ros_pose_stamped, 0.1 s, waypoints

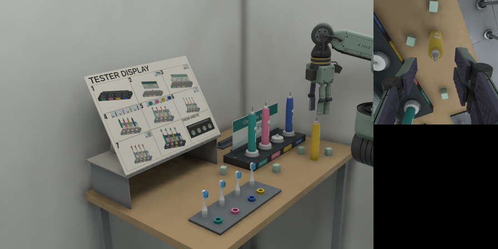R 506 -217 1043, 0 0 -100, -91 42 0, 45. Base. Camera -83 1053 1442, 66 -69 -31, -73 -68 -4
pose: {position: {x: 0.5057, y: -0.2173, z: 1.0434}, orientation: {x: -0.536, y: 0.844, z: 0.000, w: 0.002}}
gripper: {position: 0.0455}
base: {forward: 0.0000, left: 0.0000, turn_left: 0.000}

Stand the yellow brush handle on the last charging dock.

pose: {position: {x: 0.5056, y: -0.2179, z: 1.0433}, orientation: {x: -0.636, y: 0.772, z: 0.001, w: 0.002}}
base: {forward: 0.0002, left: -0.0003, turn_left: 0.000}
